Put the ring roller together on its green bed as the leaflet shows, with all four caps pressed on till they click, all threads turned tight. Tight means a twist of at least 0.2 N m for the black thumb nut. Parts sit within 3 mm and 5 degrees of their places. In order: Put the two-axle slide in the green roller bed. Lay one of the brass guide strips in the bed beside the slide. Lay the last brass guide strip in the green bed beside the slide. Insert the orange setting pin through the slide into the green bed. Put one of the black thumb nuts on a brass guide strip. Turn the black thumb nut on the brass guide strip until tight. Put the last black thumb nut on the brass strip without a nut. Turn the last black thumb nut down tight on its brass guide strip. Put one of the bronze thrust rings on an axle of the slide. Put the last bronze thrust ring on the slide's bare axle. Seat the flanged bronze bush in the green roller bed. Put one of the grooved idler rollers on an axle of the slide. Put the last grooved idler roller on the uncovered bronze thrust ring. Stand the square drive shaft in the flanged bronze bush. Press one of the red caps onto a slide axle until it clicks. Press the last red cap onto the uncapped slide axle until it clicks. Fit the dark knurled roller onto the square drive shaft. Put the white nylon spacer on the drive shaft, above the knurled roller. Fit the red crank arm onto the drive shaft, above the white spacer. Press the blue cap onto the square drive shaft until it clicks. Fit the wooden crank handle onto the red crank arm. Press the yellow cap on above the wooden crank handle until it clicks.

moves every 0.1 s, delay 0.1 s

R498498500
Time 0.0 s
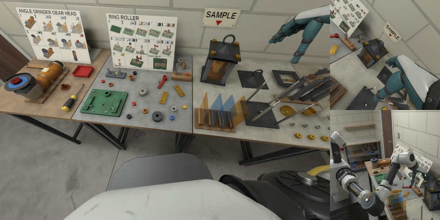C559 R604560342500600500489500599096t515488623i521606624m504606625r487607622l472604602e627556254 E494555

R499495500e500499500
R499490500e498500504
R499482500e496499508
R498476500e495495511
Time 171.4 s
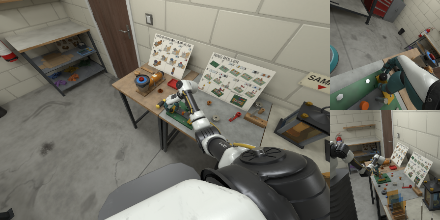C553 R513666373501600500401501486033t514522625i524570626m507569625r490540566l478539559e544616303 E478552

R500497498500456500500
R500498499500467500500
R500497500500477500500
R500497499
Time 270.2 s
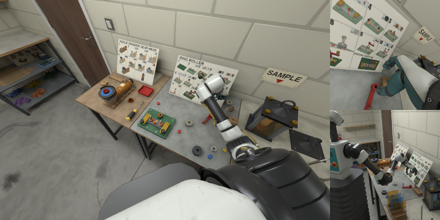C553 R571645372500600500577500564063t515507625i524586626m506586626r490540566l478539559e571624282 E478552

R451523470500476500500
R456528465500473500500
R459531464500473501500
R461535465500474501500
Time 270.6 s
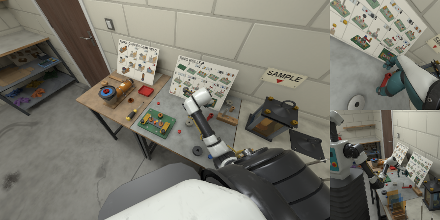C553 R555654362501600500554499584063t515507625i524586626m506586626r490540566l478539559e563632265 E478552

R466533471500478501500
R475526480500486500500
R485515490
R493507496
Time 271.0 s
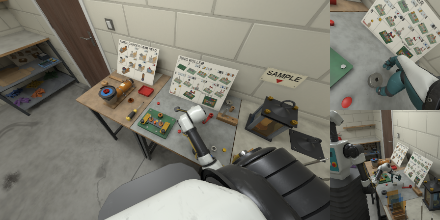C552 R544666352501600500531499595063t515507625i524586626m506586626r490540566l478539559e557636252 E478552

hold
hold
hold
R499507499t500504500i500496500m500495500
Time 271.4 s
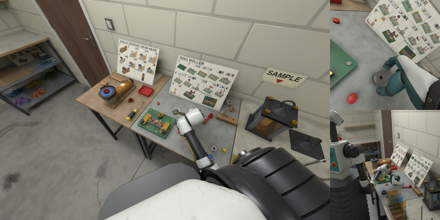C553 R543667351500600500531500595063t515507625i524586626m506586626r490540566l478539559e556636252 E478552

R499515499499499501500
R499516499t500504500i500496500m500495500
R500510500500500500500t500504500i500495500m501495500
R499505500t500504500i500495500m501495500
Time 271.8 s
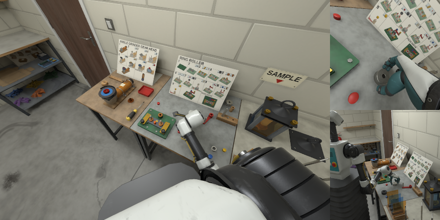C553 R543673351500600499530501595053t515512625i524580626m506580626r490540566l478539559e556636251 E478552

Rt500504500i500495500m500494500
R499499500t500504500i500494500m500494500
Rt500504500i500499500m500500499
Ri500498500m500497499
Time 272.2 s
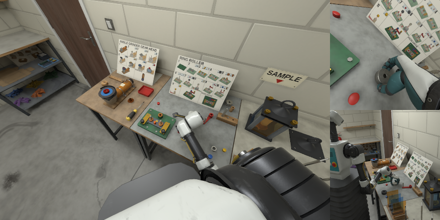C552 R543673351500600500530500595045t515516625i524576626m506576625r490540566l478539559e556636251 E478552

Rt501512498i499494499m500493498r500500498l500500498
Rt501520496i499489498m499489497r500500497l501500497
Rt501523495i499488497m499488497r500500497
R499497500t501524495i499487498m500487497r500500497l501501497
R499494500r500500497
